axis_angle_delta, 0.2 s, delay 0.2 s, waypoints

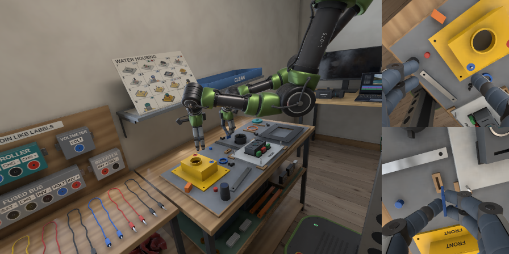R 565 156 147, -4 1 -100, -99 15 4, 0, tips 0 -10 145, 12 6 147, -12 6 146. L 483 461 238, 0 0 -100, 76 -65 0, 68, tips 0 43 146, 12 -42 147, -12 -42 147. Base. Camera -70 932 586, 74 -58 -35, -66 -74 -16

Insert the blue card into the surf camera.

right position: -6.7 -1.8 -1.9; rotation: 0.00 0.00 -1.00 44.8; gripper: 0.1; thumb: 0.0 1.2 -0.6; index: 0.0 -1.2 -0.6; middle: 0.0 -1.1 -0.5
left position: 0.0 0.0 0.0; rotation: 0.90 -0.03 -0.43 0.2; gripper: 6.9; thumb: 0.0 0.0 0.0; index: 0.0 0.0 0.0; middle: 0.0 0.0 0.0
base: 0.0 0.0 -0.1
